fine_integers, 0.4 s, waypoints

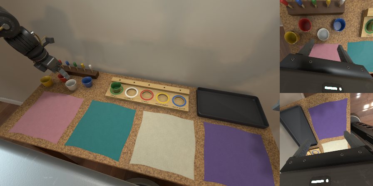R 400 -330 1093, 0 0 -100, -100 -1 0, 110. L 492 528 991, 25 -6 -97, -22 -98 0, 78. Base. Head 16 51. Camera 124 21 1447, 61 17 -78, 27 -96 0
40015,-33013,109297,22295,-22125,90,11000,49167,52829,99139,30660,-3427,3969,7756,0,0,0,2745,8892

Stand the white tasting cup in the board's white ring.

40003,-33006,109306,22295,-22126,90,11000,52350,53706,91296,30692,-3313,4084,7756,0,-1,-4,2745,8892
